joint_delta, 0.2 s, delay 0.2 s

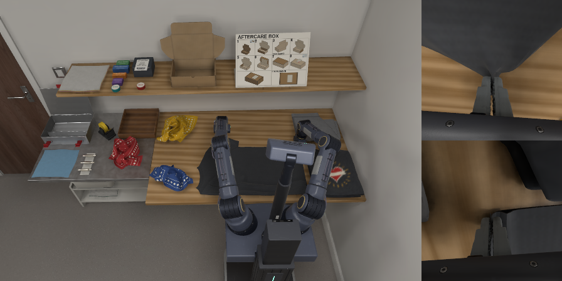R joints 12 58 12 62 -34 64 -79, 617 -271 824, 0 0 -100, -100 1 0, 3. L joints 0 65 -7 46 -15 47 2, 741 239 848, 37 -1 -93, 1 100 0, 3. Torso joints 488. Base. Camera -720 259 2449, 66 3 -75, 1 -100 -3

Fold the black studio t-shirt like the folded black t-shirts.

R504455506550504488503498 L470381488641492474519498 B500500500
